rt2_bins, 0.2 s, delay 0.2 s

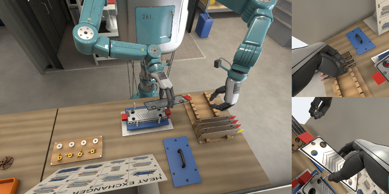R 499 -14 183, 42 1 -91, 89 20 41, 71, tips 15 3 125, 24 89 126, 7 89 125. L 554 183 213, -32 -26 -91, -93 -9 35, 12, tips 15 -33 125, 23 -60 125, 6 -61 125. Base. Camera 885 -176 733, -61 11 -79, 16 99 2

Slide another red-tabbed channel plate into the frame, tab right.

0 125 108 115 130 151 118 106 128 128 128 128 128 128 128 128 128 128 150 107 146 87 120 223 128 128 128 128 128 128 128 128 128 128 128 128
